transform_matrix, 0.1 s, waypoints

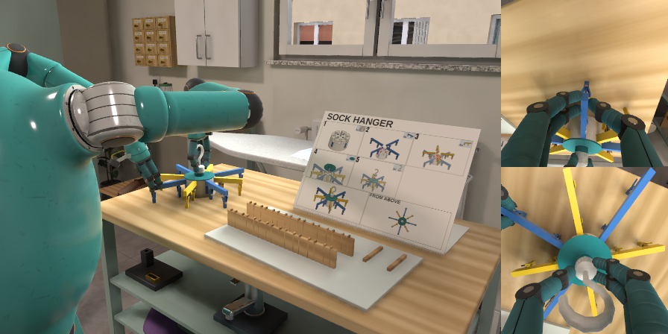R 520 -251 91, 1 1 -100, 99 -15 1, 22, tips 0 -20 145, 12 19 146, -12 19 146. L 414 -140 56, 19 -29 -94, 72 69 -7, 6, tips 0 12 145, 12 -11 146, -12 -11 146. Base. Camera -675 -609 453, 95 15 -28, 16 -99 0
right matrix: 0.153 0.988 0.008 0.520 0.988 -0.153 0.008 -0.251 0.010 0.007 -1.000 0.091; gripper: 0.022; thumb: 0.000 -0.020 0.145; index: 0.012 0.019 0.146; middle: -0.012 0.019 0.146
left matrix: -0.668 0.720 0.186 0.414 0.663 0.690 -0.290 -0.140 -0.337 -0.070 -0.939 0.056; gripper: 0.006; thumb: 0.000 0.012 0.145; index: 0.012 -0.011 0.146; middle: -0.012 -0.011 0.146
base: 0.000 0.000 0.000

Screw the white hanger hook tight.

right matrix: 0.564 0.826 0.007 0.520 0.826 -0.564 0.011 -0.251 0.013 -0.001 -1.000 0.091; gripper: 0.007; thumb: 0.000 0.004 0.133; index: 0.012 0.001 0.139; middle: -0.012 0.000 0.139
left matrix: -0.663 0.725 0.185 0.414 0.668 0.685 -0.291 -0.140 -0.338 -0.070 -0.939 0.057; gripper: 0.000; thumb: 0.000 0.005 0.142; index: 0.012 -0.006 0.144; middle: -0.012 -0.004 0.143
base: -0.001 0.000 0.000
